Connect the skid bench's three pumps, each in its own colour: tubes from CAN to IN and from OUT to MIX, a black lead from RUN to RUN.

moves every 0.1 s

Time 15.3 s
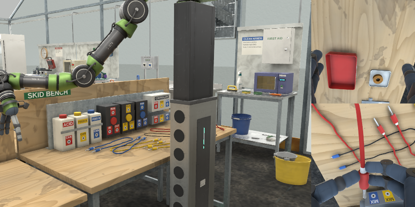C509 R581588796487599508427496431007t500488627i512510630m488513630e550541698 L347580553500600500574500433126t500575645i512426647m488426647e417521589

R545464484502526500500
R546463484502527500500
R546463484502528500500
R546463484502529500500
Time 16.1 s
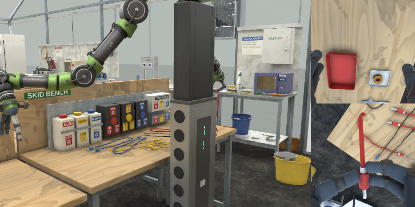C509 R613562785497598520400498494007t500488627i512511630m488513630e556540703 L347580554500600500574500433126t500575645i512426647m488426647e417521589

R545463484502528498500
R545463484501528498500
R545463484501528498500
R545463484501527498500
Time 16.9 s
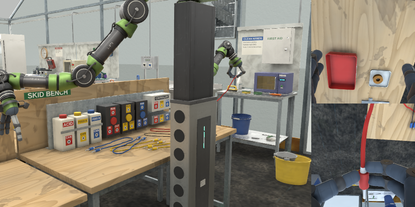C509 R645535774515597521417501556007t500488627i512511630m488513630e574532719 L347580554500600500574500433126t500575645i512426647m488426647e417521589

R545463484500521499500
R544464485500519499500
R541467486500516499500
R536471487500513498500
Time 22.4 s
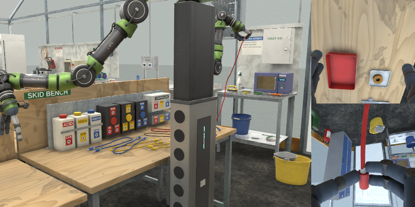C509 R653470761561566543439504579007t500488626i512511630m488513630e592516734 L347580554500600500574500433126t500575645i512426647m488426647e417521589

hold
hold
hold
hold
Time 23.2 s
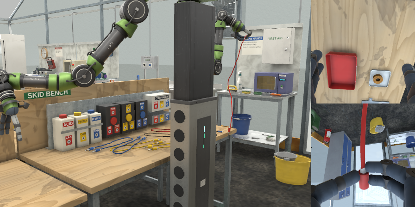C509 R653470761561566543439504579007t500488626i512511630m488513630e592516734 L347580554500600500574500433126t500575645i512426647m488426647e417521589

hold
hold
hold
hold
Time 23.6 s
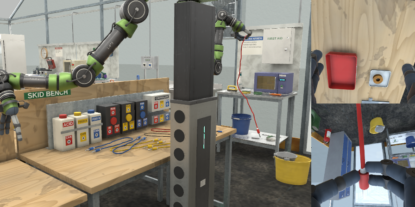C509 R653470761561566543439504579007t500488626i512511630m488513630e592516734 L347580554500600500574500433126t500575645i512426647m488426647e417521589

hold
hold
hold
hold
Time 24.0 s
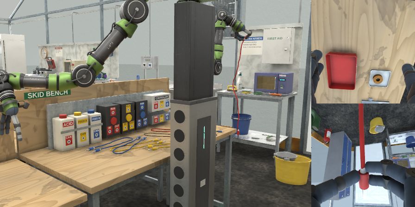C509 R653470761561566543439504579007t500488626i512511630m488513630e592516734 L347580554500600500574500433126t500575645i512426647m488426647e417521589

hold
hold
hold
hold
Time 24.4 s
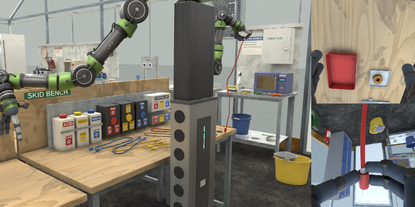C509 R653470761561566543439504579007t500488626i512511630m488513630e592516734 L347580554500600500574500433126t500575645i512426647m488426647e417521589

hold
hold
hold
hold
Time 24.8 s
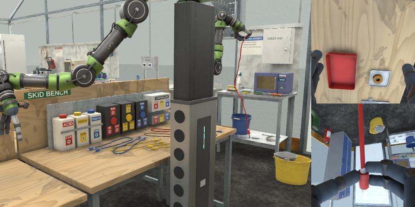C509 R653470761561566543439504579007t500488626i512511630m488513630e592516734 L347580554500600500574500433126t500575645i512426647m488426647e417521589

hold
hold
hold
hold
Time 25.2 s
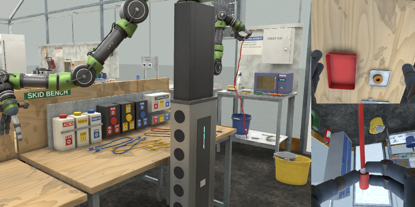C509 R653470761561566543439504579007t500488626i512511630m488513630e592516734 L347580554500600500574500433126t500575645i512426647m488426647e417521589

hold
hold
hold
hold
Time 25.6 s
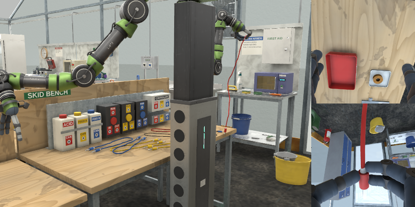C509 R653470761561566543439504579007t500488626i512511630m488513630e592516734 L347580554500600500574500433126t500575645i512426647m488426647e417521589

hold
hold
hold
hold
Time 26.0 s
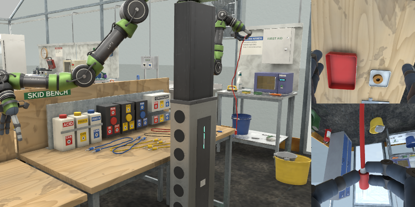C509 R653470761561566543439504579007t500488626i512511630m488513630e592516734 L347580554500600500574500433126t500575645i512426647m488426647e417521589

hold
hold
hold
hold
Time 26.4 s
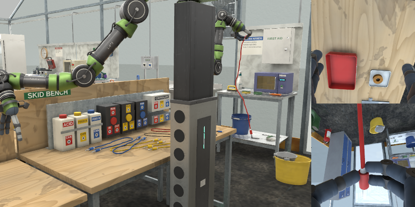C509 R653470761561566543439504579007t500488626i512511630m488513630e592516734 L347580554500600500574500433126t500575645i512426647m488426647e417521589

hold
hold
hold
hold
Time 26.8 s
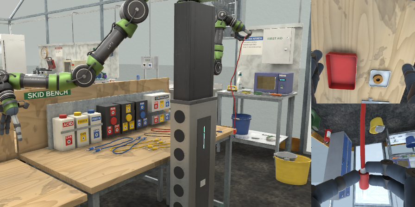C509 R653470761561566543439504579007t500488626i512511630m488513630e592516734 L347580554500600500574500433126t500575645i512426647m488426647e417521589

hold
hold
hold
hold
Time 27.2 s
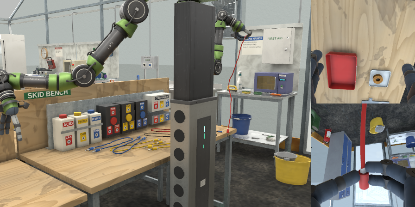C509 R653470761561566543439504579007t500488626i512511630m488513630e592516734 L347580554500600500574500433126t500575645i512426647m488426647e417521589

hold
hold
hold
hold
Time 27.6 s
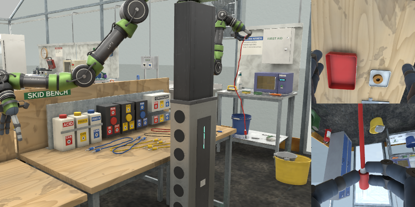C509 R653470761561566543439504579007t500488626i512511630m488513630e592516734 L347580554500600500574500433126t500575645i512426647m488426647e417521589

hold
hold
hold
hold
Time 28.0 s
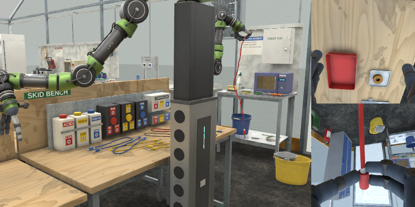C509 R653470761561566543439504579007t500488626i512511630m488513630e592516734 L347580554500600500574500433126t500575645i512426647m488426647e417521589

hold
hold
hold
hold
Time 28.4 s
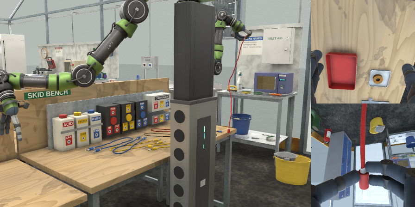C509 R653470761561566543439504579007t500488626i512511630m488513630e592516734 L347580554500600500574500433126t500575645i512426647m488426647e417521589

hold
hold
hold
hold
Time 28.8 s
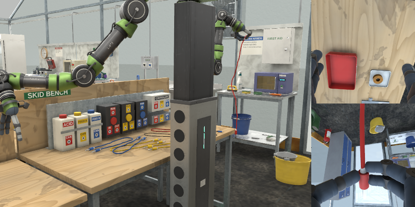C509 R653470761561566543439504579007t500488626i512511630m488513630e592516734 L347580554500600500574500433126t500575645i512426647m488426647e417521589

R495497505501500498500
R487495512503500497500
R472491526505500495500
R460489537506500494500
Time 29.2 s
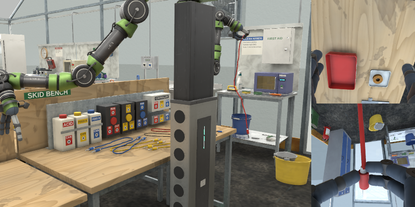C509 R649468765563563545439504579007t500488626i512511630m488513630e588517737 L347580554500600500574500433126t500575645i512426647m488426647e417521589

R451490546508499493500
R448492548509499493500
R448496548509500495500
R449500547509500496500
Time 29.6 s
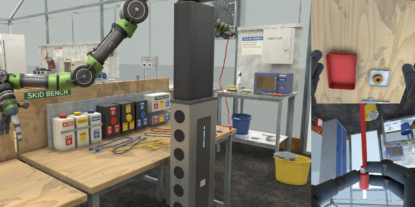C509 R631465783568553551439501579007t500488626i512511630m488513630e573518745 L347580554500600500574500433126t500575645i512426647m488426647e417521589

R450504547509499498500
R449509545509499499500
R447517541508499500500
R446525534507499501500
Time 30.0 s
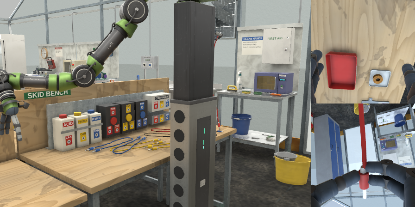C509 R612468799569545557439494579007t500488626i512511630m488513630e557520747 L347580554500600500574500433126t500575645i512426647m488426647e417521589

R448536520506499501500
R452544504504499502500
R460552487502499502500
R467554475500497502500
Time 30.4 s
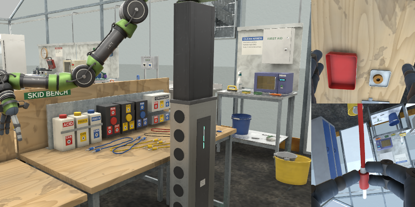C509 R594482803568543560438489578007t500488626i512511630m488513630e547528736 L347580554500600500574500433126t500575645i512426647m488426647e417521589

R473556466497494503500
R476555463493490503500
R476555463490486504500
R475555465487483505500
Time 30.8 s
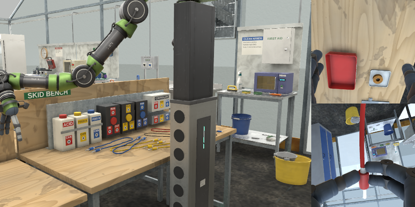C509 R584502791560549564431492571007t500488626i512511630m488513630e545538712 L347580553500600500574500433126t500575645i512426647m488426647e417521589

R474556466484480506500
R473556468482479506500
R472555470481477506500
R470555472480476506500
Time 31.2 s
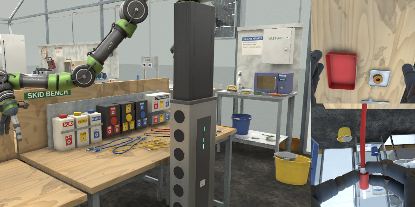C509 R573523780540565565415500553007t500488626i512511630m488513630e547542688 L347580553500600500574500433126t500575645i512426647m488426647e417521589

R468555474479475507500
R467555476478474506500
R466556478478473506500
R466556479478472505500
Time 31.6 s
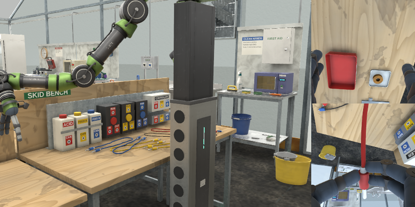C509 R560543770516583554403503523007t500488626i512511630m488513630e551540672 L347580553500600500574500433126t500575645i512426647m488426647e417521589

R466556479478472504500
R467557479478472503500
R468558479480472502500
R469558480481473501500
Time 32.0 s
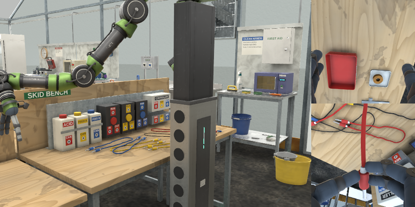C509 R547564762498595532401501488007t500488626i512511630m488513630e554538664 L347580553500600500574500433126t500575645i512426647m488426647e417521589

R469559481483473500500
R468559484485474499500
R466558493487474499500
R464554506488475498500
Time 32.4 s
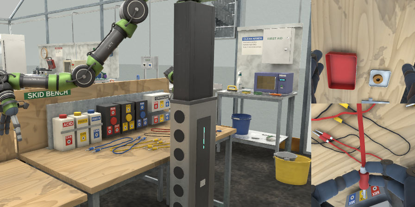C509 R535585756492599511410497457007t500488626i512511630m488513630e557538664 L347580553500600500574500433126t500575645i512426647m488426647e417521589

R464542527490476498500
R466528546492478498500
R472513560494480499500
R478506566496482499500
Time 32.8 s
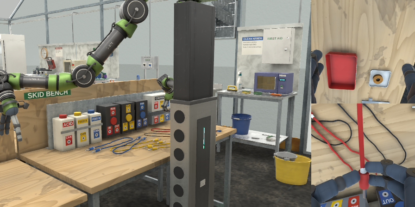C509 R523597769494600497425494434007t500488626i512511630m488513630e550541681 L347580553500600500574500433126t500575645i512426647m488426647e417521589

R488511564498485500500
R497524558500489501500
R505542541503493501500
R509554526506497502500
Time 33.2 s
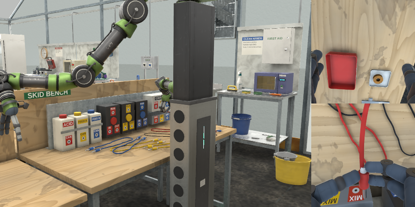C509 R519605790494600494436492423007t500488626i512511630m488513630e543541699 L347580554500600500574500433126t500575645i512426647m488426647e417521589

R502555517508499502500
R493547517509500503500
R487533516508500502500
R487522512507500502500
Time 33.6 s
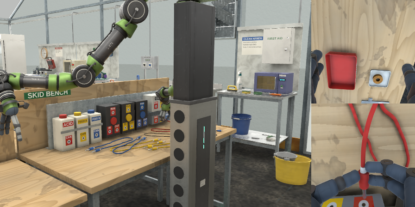C509 R518622797492600503437497422007t500488626i512511630m488513630e541540704 L347580553500600500574500433126t500575645i512426647m488426647e417521589

R492511507
hold
hold
hold
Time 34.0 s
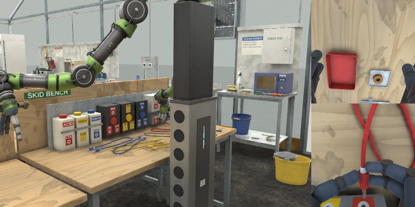C509 R516625799491599507437500422007t500488626i512511630m488513630e540540706 L347580554500600500574500433126t500575645i512426647m488426647e417521589

hold
hold
R501500501
R499500504
